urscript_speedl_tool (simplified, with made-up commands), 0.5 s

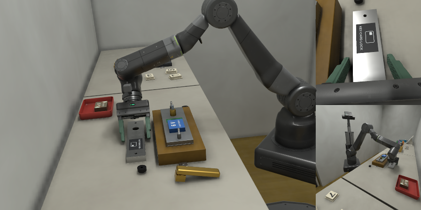R -120 526 998, 5 74 -67, -100 1 -6, 75. Base. Camera 1394, -3 39 92, 100 9 0

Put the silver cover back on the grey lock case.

speedl(in_tool([0.000, 0.000, 0.000, 0.00, 0.00, 0.00]), a=5)
rq_move(145)
set_base([0.000, 0.000, 0.000])
